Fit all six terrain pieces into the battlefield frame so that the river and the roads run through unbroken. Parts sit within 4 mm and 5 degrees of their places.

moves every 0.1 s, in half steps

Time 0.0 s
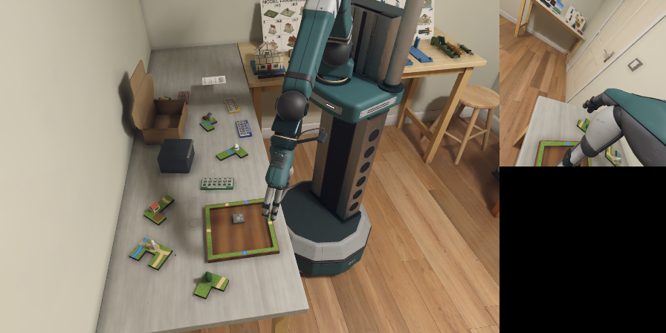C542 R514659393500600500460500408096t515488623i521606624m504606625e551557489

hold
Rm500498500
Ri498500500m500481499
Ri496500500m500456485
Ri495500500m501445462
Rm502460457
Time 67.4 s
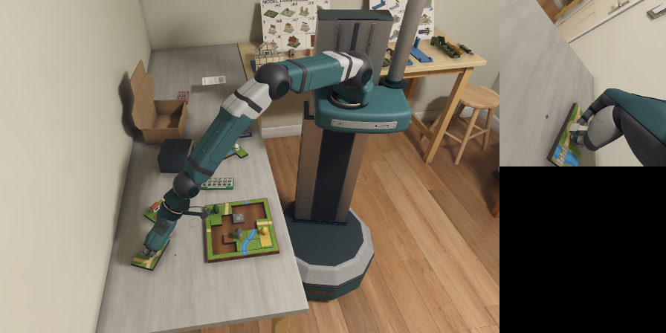C542 R424706389466592517454500411004t515532624i516558625m507543572e512606449

R491496496479546464500m500500497
R490498497477548468500
R490498497474550471500
R490500500474550475500
R492498501471550478500
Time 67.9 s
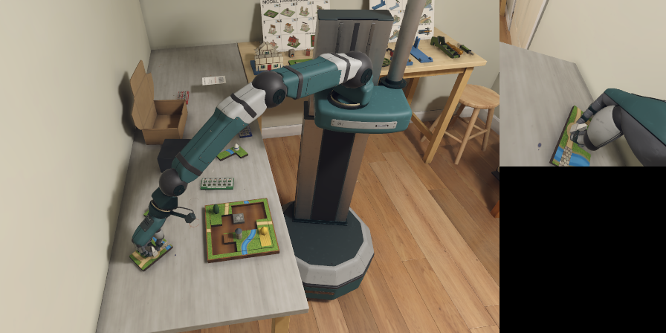C542 R423706388498600503420500440004t515532624i516558625m507543570e510612451

R492498504469550482500
R492500504468550483500
R492502504465550486500
R494502505463548490500
R495500506459548492500
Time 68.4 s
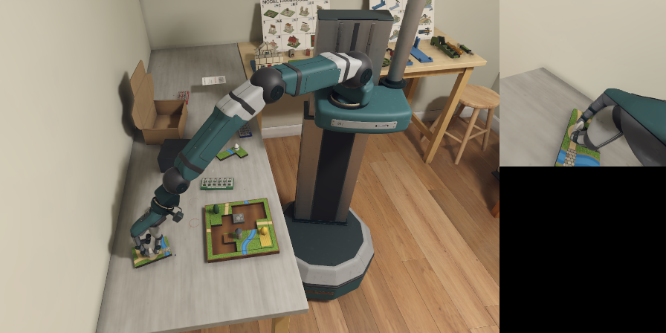C542 R422706387505595469402500482004t514532624i516559625m507543570e509610452

R497502508462542494500
R500502507470532497500
R499502504478520499500
R499504502
R499506502t502504499m500500499
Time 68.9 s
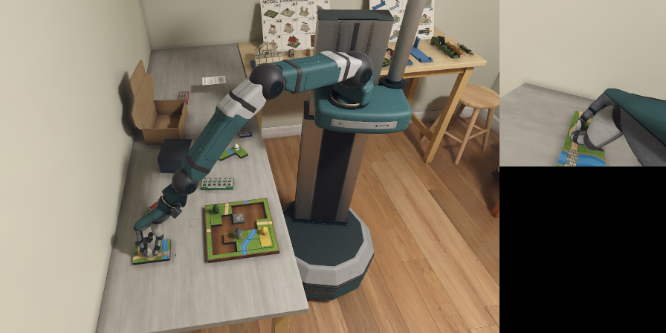C542 R421707388499586450400500502004t515532624i516558625m507543570e508608453

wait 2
R500502500
hold
R502500501497502500500
R502498501494506501500
R499498502489508502500
R499498502483512502500
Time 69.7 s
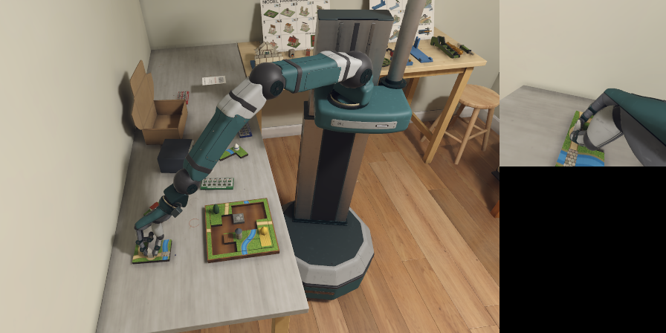C542 R421707388497584446400500506004t516532624i516558625m507543569e508608454

R500502503483512502500
R500502503486510502500
R500502503490506500500
R500504500
R500504500
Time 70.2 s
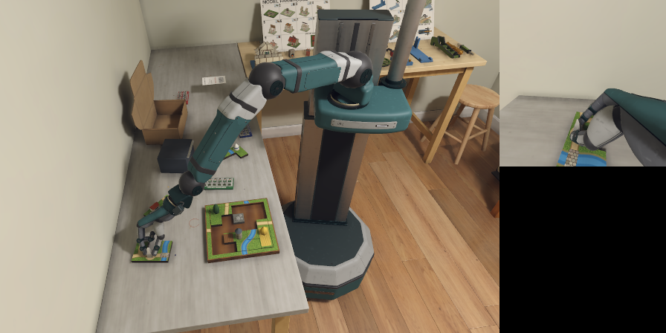C542 R421707388492578438401500513004t516532624i516558625m507543569e508608454

R500502500500500500500
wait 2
Rt501508498i501493498
R500500500t501512497i501489497m500501498
R500490500t501513496i501488496m500500497
R500476500t501513496m500500497
R500460500m500500497
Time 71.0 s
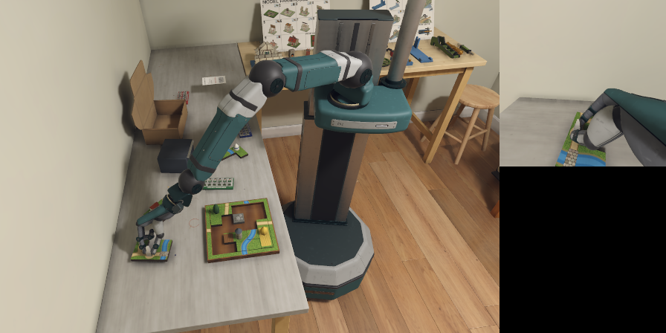C542 R421704388492578438401500513003t516533624i516558626m507544566e508606454

R500454500i502488496m500500497
R500468500m500501498
R500488500
hold
hold
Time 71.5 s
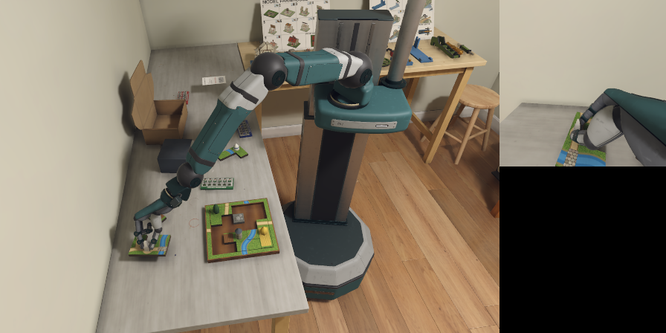C542 R421699388492578438401500513003t516533624i516558626m507545564e509601455

R518472503500498500500
R538450509
R567452518502494501500
R595470524504492501500
R611486529504492501500
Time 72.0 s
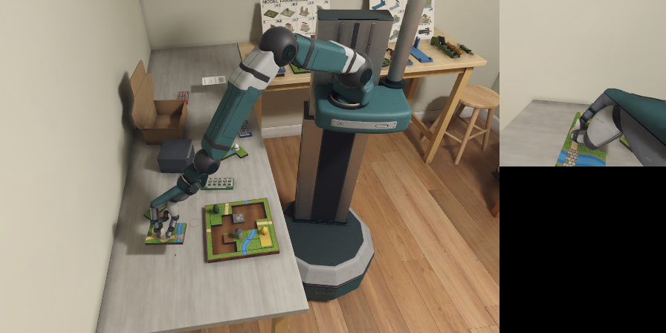C542 R437690393493579439400499509003t516533624i516558626m507545564e515586456

R616496532504490501500
R618500536504490501500
R617500538503490500500
R617500541503490500500
R613502543504490501500
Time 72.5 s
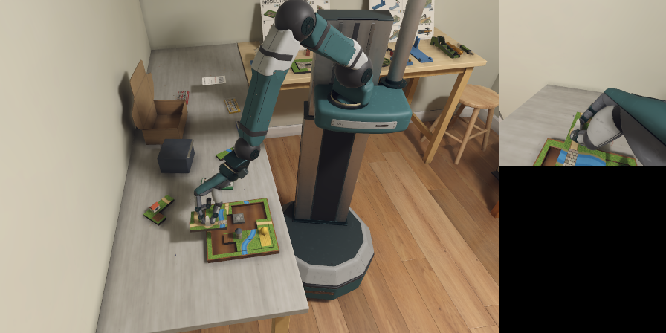C542 R467689404497580441400497501003t516533624i516558626m507545564e525570459

R603502540503492500500
R589502535503492500500
R570512527
R548524519502496501500
R527540510
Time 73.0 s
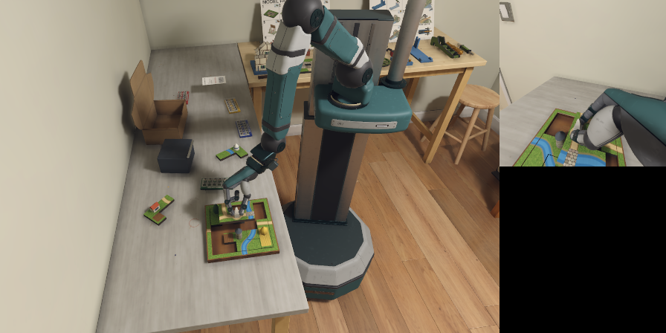C542 R485693412499581442400496496003t516533624i516558626m507545564e529566459

R512550504
R506542499
R501526498
R500510500500500500500
hold
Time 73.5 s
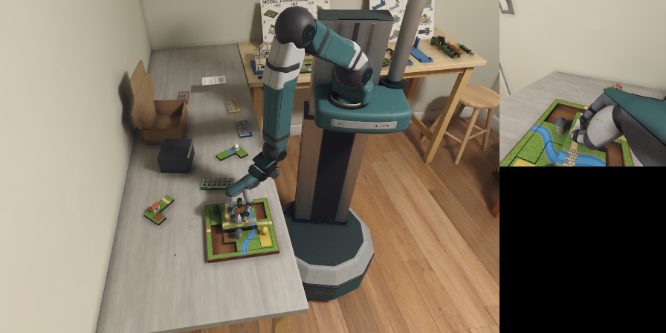C542 R486701412499581442400496496003t516533624i516558626m507545564e525574455

R500500500
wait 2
R500502500
R502506501500498503500
R502510501t500512496m500500499
R500512500
R500512500
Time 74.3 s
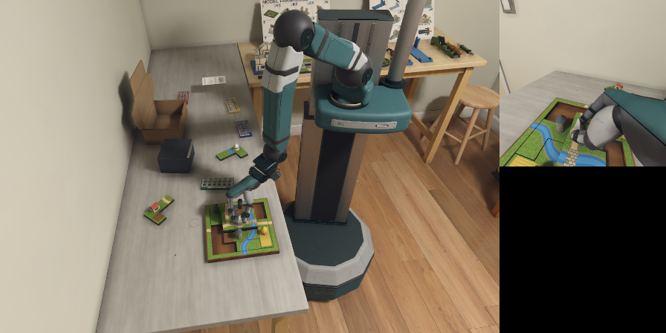C542 R486703412499582442400495495003t515533624i516558626m507545563e524576454

R500512500
R500510500
R499510502
R499510502
R500506500
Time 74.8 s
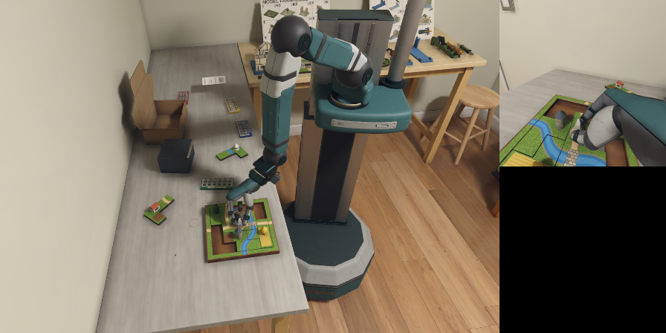C542 R486706412499582442400495495003t515533624i516558626m507545563e523578453

R500502500
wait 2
Rt500506498i501494498
Rt500501500i500500501
Rt500498500i500502500
Rt500496500i500504499
Rt500495500i499506499m500500502
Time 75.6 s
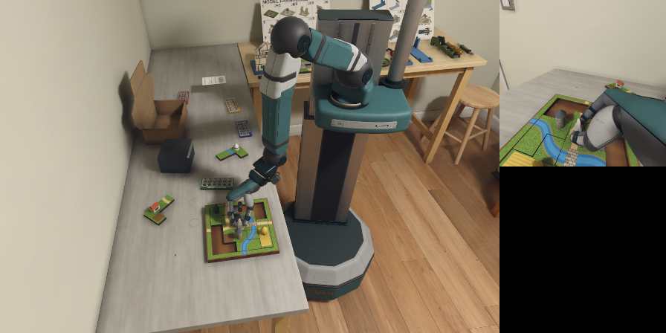C542 R486706412499582442400495495008t515530624i516561625m507545563e522579453

Rt500495500i499506499m500497504
Rt500499500i500503500m500499507
Rt500501500m500500504
Rm500500503
Rm499500502
hold
Rm500500502
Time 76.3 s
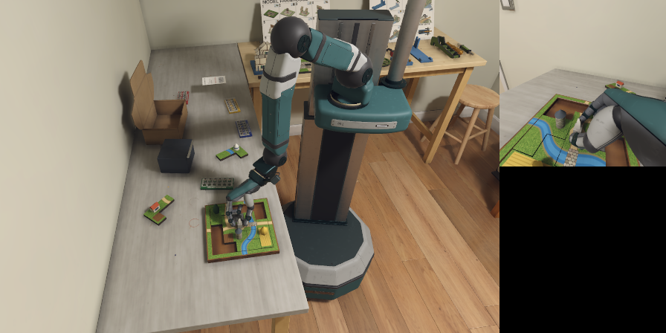C542 R486706412499582442400495495011t515528624i516566625m506543571e522579453

Rm500500502
R500496500m500500502
R500486500m500500502e500486500
R500472500m500500502e498472499
R500460500m500501502e498460499
R500450500e503450502
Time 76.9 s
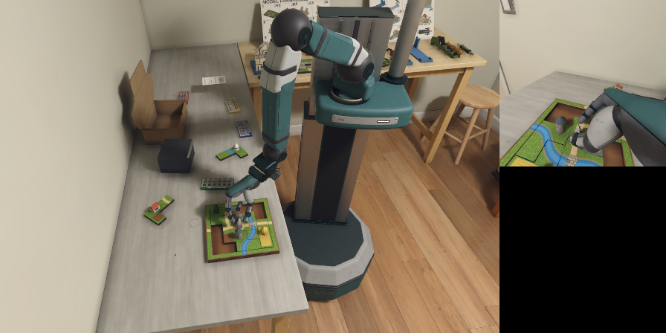C542 R486700412499582442400495495011t515528624i516566625m506543574e523573453

R500446500e506446505
R500456500e502456501
R500460500e500458500
R500460500e500458500
R502460501e500460500
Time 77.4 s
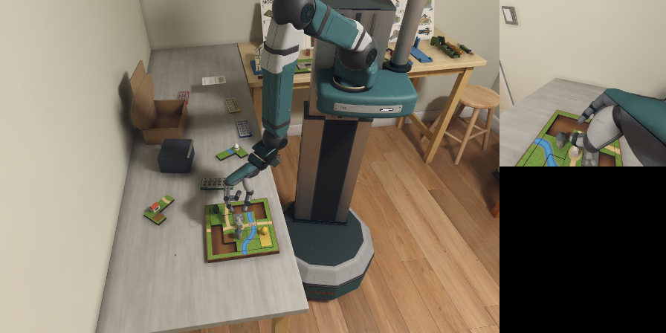C542 R486688412499582442400495495011t515528624i516566625m506544574e523561454

R502460501e500460500
R500462500e498462499
R500460500e498460499
R500464500e497464498
R500476500e494474495
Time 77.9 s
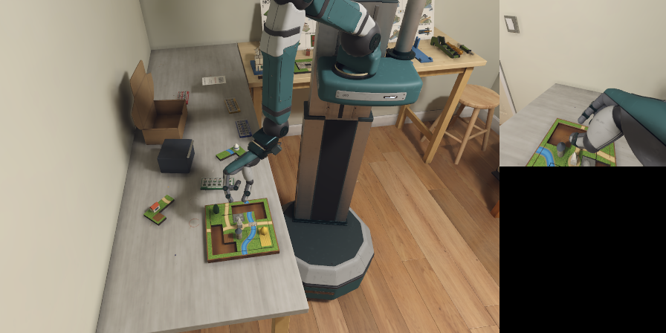C542 R486677412499582442400495495011t515528624i516566625m506544574e523550453

R500490500
hold
hold
hold
hold
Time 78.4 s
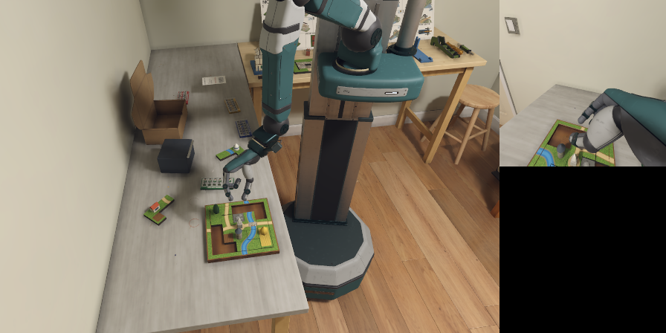C542 R486676412499582442400495495011t515528624i516566625m506544574e522549453

R492498514504498505500t500492500i500507500
R484498535508498513500t500490500i500509500
R473500562507498530500
R468502586509498544500t500496500i499504500
R466502605517500550500
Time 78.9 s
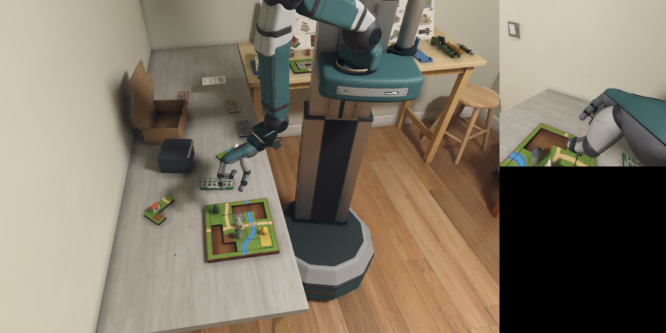C542 R480676425483583447403475492025t515519624i515574625m506544575e516553458

R469500617524502551500
R475500624534504545500
R479500624540506540500
R486502625546508532500
R492502624552508524500
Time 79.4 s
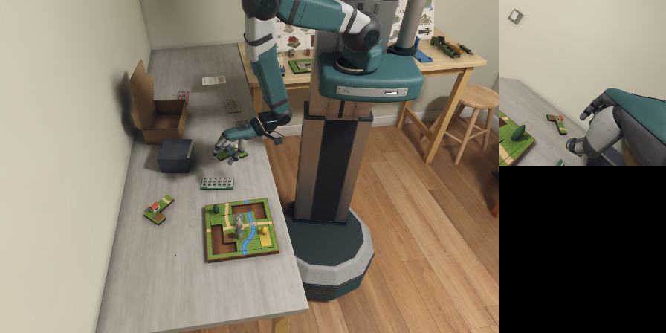C542 R473676457449582475419444481025t515519624i515575625m506544575e504562473

R500500623556508512500
R506500622558508503500
R513500620559506492500
R516506615557502480500
R519528602550500467500
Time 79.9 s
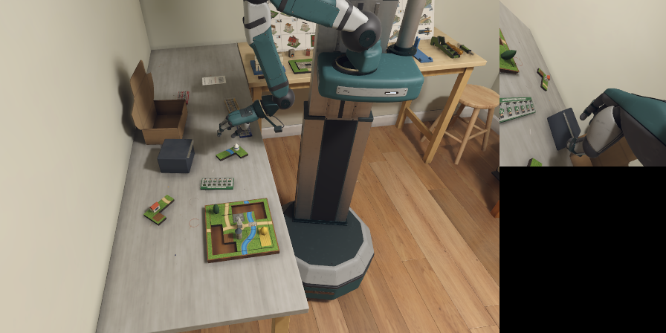C542 R475676490449583522418461459025t515519624i515575625m506544575e502556492

R521552588541498458500
R520568573533496460500
R518572559525494466500
R512556537514496481500
R507534518506498492500
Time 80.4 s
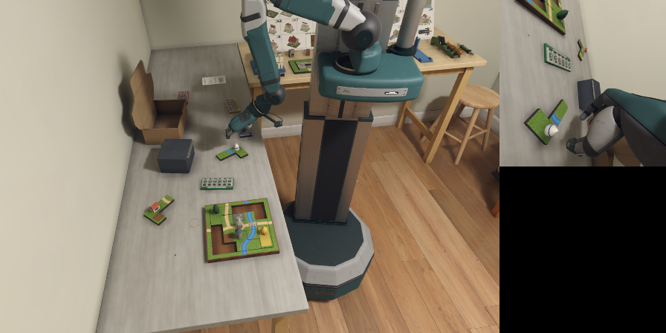C542 R481693508473586544414499449025t515519624i515575625m506544575e501559503

R502516507
hold
hold
hold
R500518500498502499500t500501500i500499500
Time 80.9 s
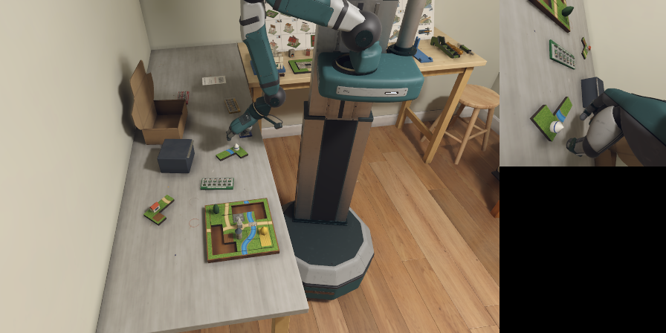C542 R481695509474586544414500449025t515519624i515575625m506544575e500561504

R499536502
R498546503498502499500
R499546502t500501500i500499500
R500538500t500505499i500495499m500500499
R501526498t500501500i500499500m500499500
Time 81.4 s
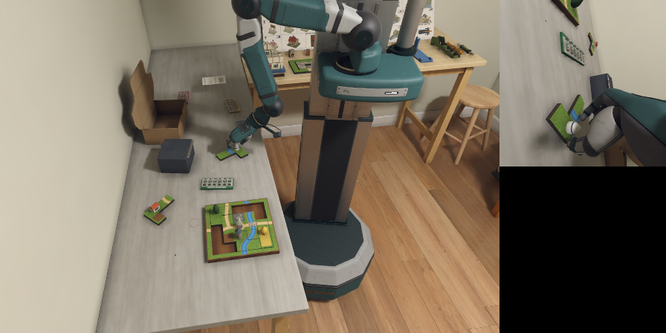C542 R481706509475586544413500451021t515522624i515572625m506544574e497572505

R501514498t500504500i500496500m500500499
Rt500498500i500501500m500500501
Rt500504499i500496499m500500499
Rt500499500i500501500m500500501
Rt500503501i500497501
Rt500503501i500497501
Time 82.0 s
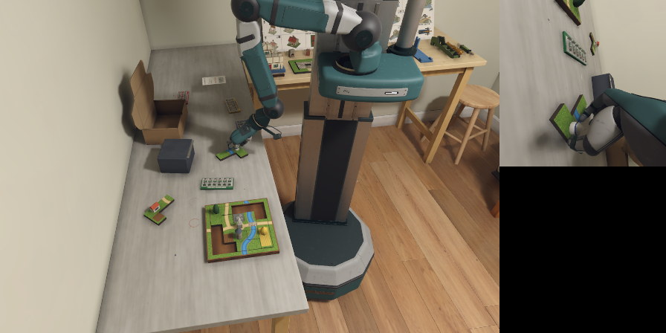C542 R481707509475586544413500450018t515524624i515570626m506543574e496574505

Rt500504500i500495500
Rt500505500i500493500
Rt500505500i500494500
Ri501494500
Rt500501499i501497499
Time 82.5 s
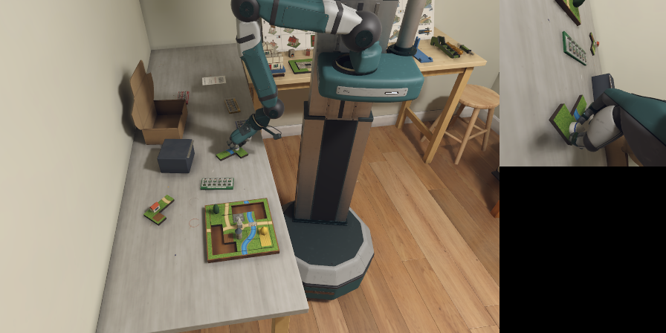C542 R481707509475586544413500450010t515529625i515563626m506543575e496574505

Rt500503499i501495498m500500498
R502500501497502500500m500500497
R500496500491510496500t500505499i500496499m500500497
R500494500482518491500m500500497
R500494500474530488500
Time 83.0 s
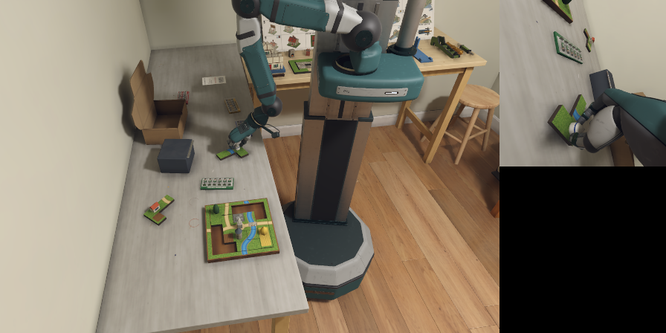C542 R481707509483591538409500459010t515528624i516563625m507544571e497571505

R502496501467538488500
R500496500466542489500
R501498498466544492500
R503498500465546496500
R503498500468546499500
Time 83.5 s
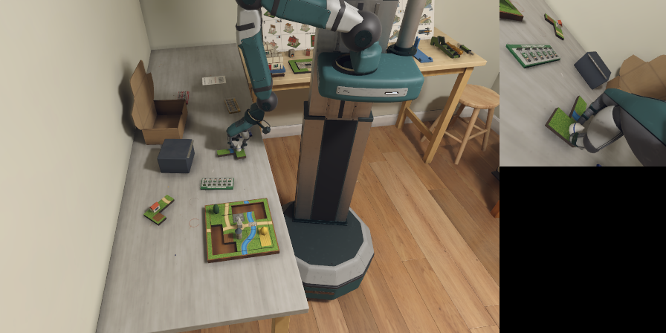C542 R482707508500600510400500499009t515528624i515563625m507544570e499567508

R503498500473538500500
R503500500482528501500
R503500500489514502500
R501500498
R500500500500500500500
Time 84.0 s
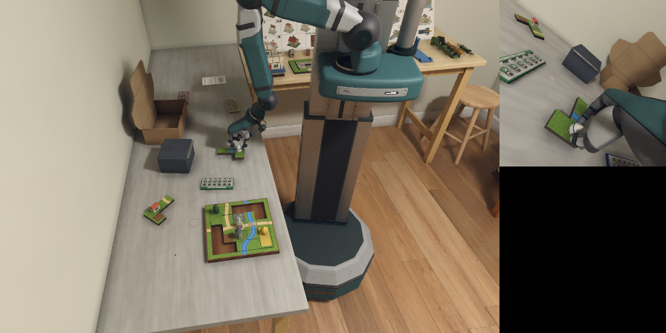C542 R483706507500600498401500516009t515528624i515563625m507544570e499567509

hold
R500500500499502502500
R501500498493510502500
R503500500485522504500
R504500498478532506500
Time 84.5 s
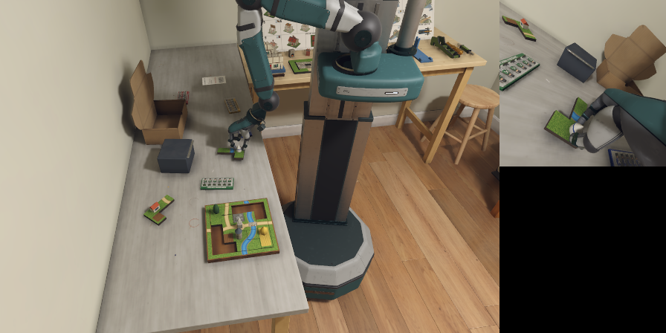C542 R483706506497599490404500527009t515528624i515563625m507544570e499567509

R505500496470540510500
R505502496469544514500t501504499m500500499
R507502498468542516500
R507502498467540520500
R506504495468538523500
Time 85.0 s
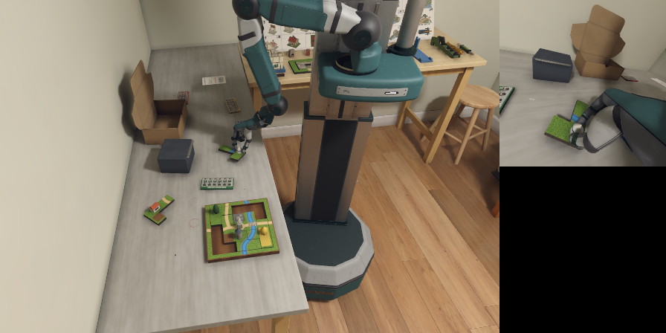C542 R484706505474591467421500561009t515528624i515563625m507544569e497574511

R505504496473530522500
R504504498481520518500
R503506500490512510500
R500506500
R500504500
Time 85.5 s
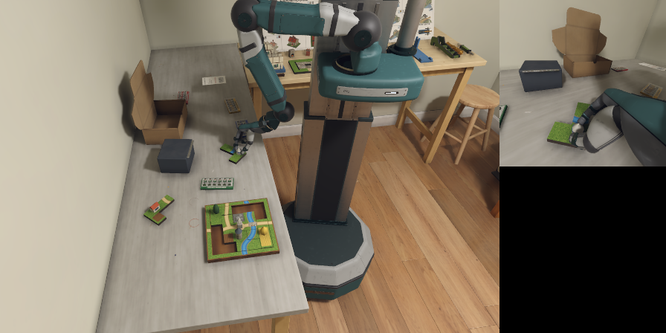C542 R484707504460583460430500571009t516528624i515562625m507544569e495583511

R500502500
hold
R500502500500500500500
Rt501506499i500495499
R500500500t501510498i501491498m500500499
R500498500t502513497i502488497m500500497
R500488500t501513497
R500476500i502488496m500500497
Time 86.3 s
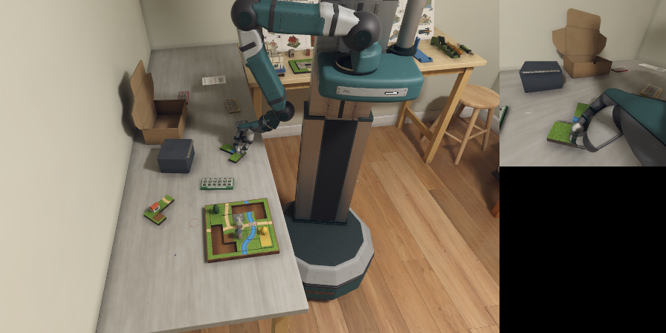C542 R484706504460583460430500571008t516530624i516562626m507544567e495582511

R500462500m500500497
R500456500
R500470500
Rm500501498
hold
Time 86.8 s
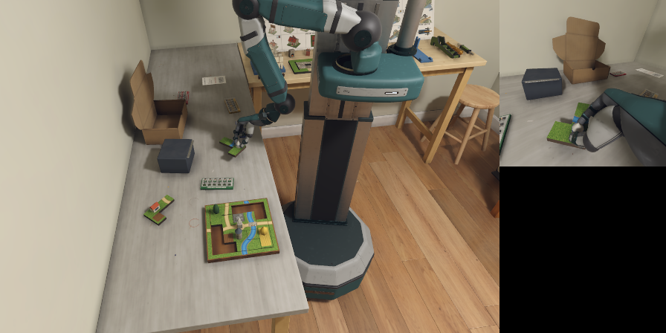C542 R484699504460583460430500571008t516530624i516562626m507544563e497574511

hold
hold
R497472480500494500500
R494448458500488500500
R494454425500478500500
R494474398499470502500
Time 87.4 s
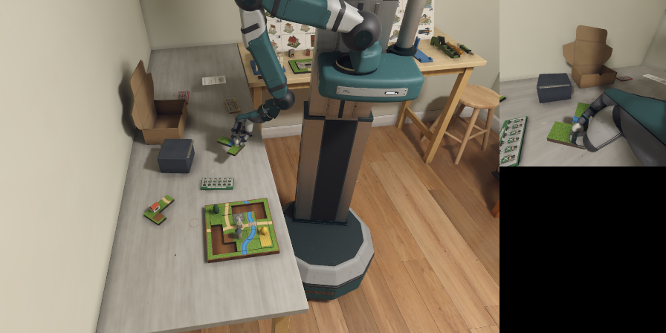C542 R483692495464583457423500564009t516530624i516562626m507545563e498566503

R500490380499464502500
R508496373499462502500
R517498370499462502500
R526500372497462500500
R535500374497464500500
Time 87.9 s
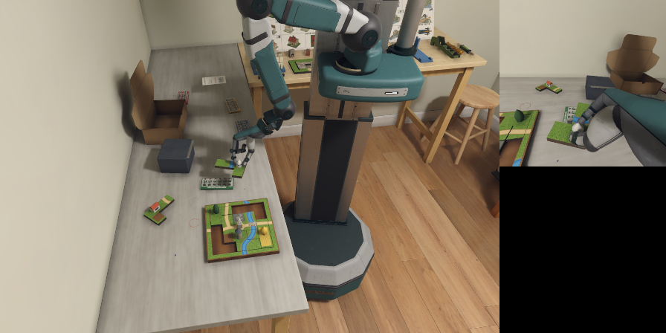C542 R486690463479582447407500536009t516530624i516562626m507545563e502564477

R541502378497464500500
R547508388500466500500
R548518403500470500500
R542536424497476500500
R532548444497484500500
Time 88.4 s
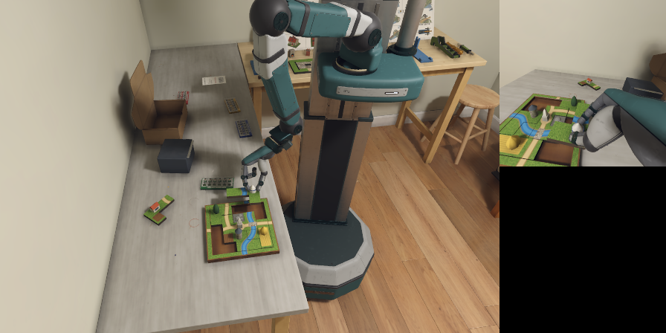C542 R498694437495582443400499508009t516530624i516562626m507545563e510568455

R520542467498490499500
R511528486
R505514496500498500500
hold
R500500500
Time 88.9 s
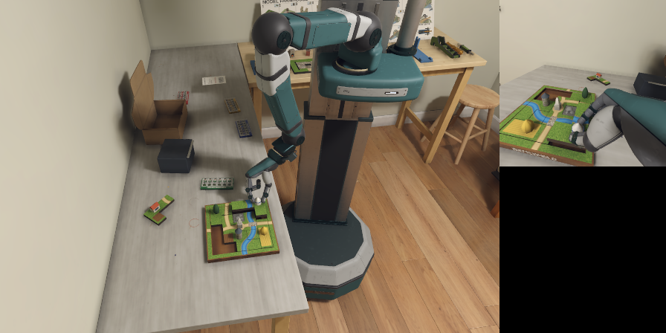C542 R501701432498582443400500504009t516530624i516562626m507545563e511575451

hold
R500500500
R500504500499500502500
R499510502
R499512502500500503500
R500512500
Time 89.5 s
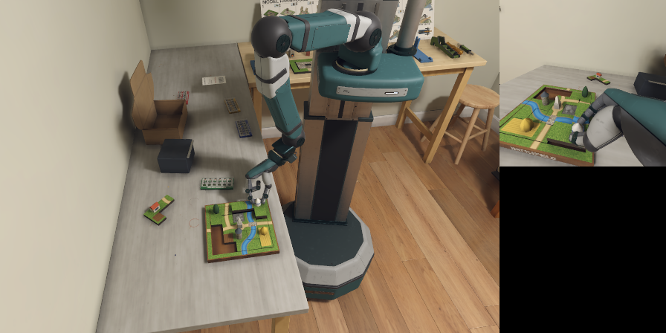C542 R500703432497582442400498504009t516530624i516562626m507545563e511577450

R500512500
R500510500500500500500
R502510501
R502510501
R500508500
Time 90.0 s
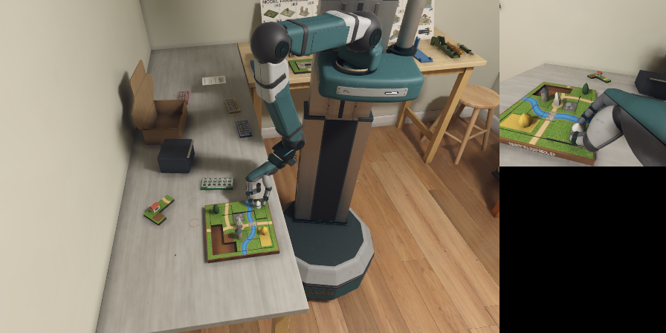C542 R501706433497582442400498503009t516530624i516562626m507545563e510581450

R498504499t500512496
R500502500
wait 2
Rt499509498i501491498
Rt500503499i501497499
Rt500499500i500501500
Rt500497500i500503500
Rt500495500i500505500
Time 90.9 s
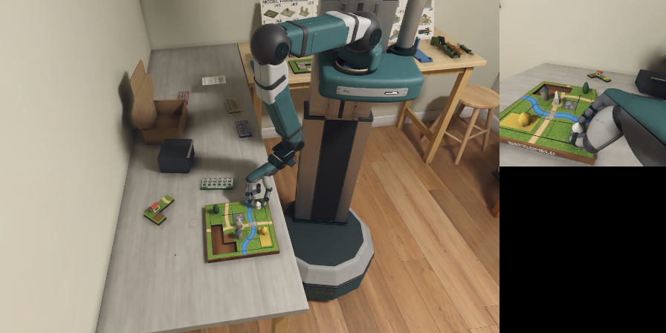C542 R500706433497582442400498503012t516527624i516565626m507545563e510581450

Rt499495500i499506499m500499505
Rt499498500m500499506
Ri499502500m500500506
R500496500m499500506
R500474500m500500502
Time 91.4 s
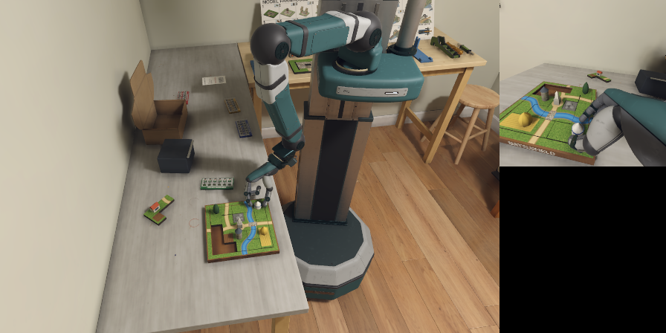C542 R501706433497582442400498503018t515524624i515570625m506544571e510581450

R498450499i501499500m500500502
R497436500m500500502
R491438498500502500500t500497500i500502500
R469458494498506499500m500500502
R443482490497510498500m500500502
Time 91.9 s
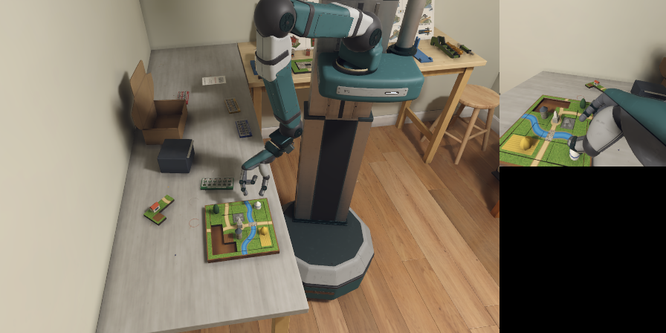C542 R496692432496581442400499506020t515522624i515572626m507544573e512566453

R413496489498516493500
R389500491498520486500
R377500497502522481500
R372498504502522481500
R373498512500522483500
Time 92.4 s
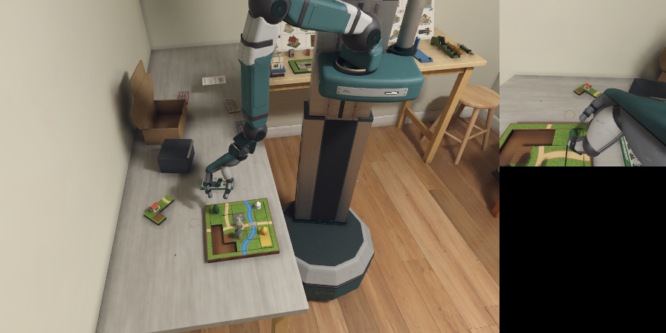C542 R466692430496581442404513525021t515521624i515572626m507543574e509561461

R374498521498522489500
R377498527494522498500
R379500534488522509500
R384502541483522522500
R392506544482520531500
